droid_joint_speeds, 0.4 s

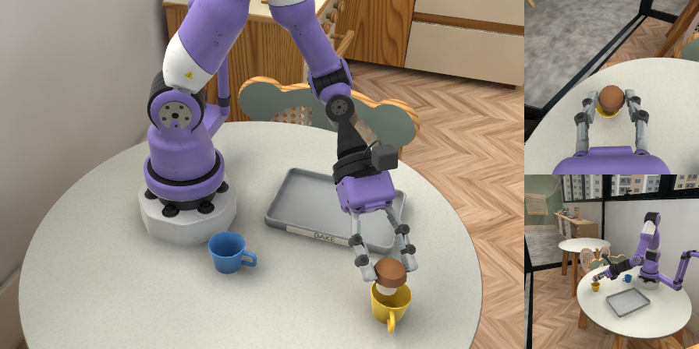R joints -23 23 135 53 2 -115, 321 -88 637, 49 -66 -57, -80 -60 0, 42. Camera 337 -585 1150, -27 74 -62, 94 34 0

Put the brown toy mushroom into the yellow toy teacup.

[0.00, 0.05, -0.04, -0.02, -0.05, -0.05, 0.58]
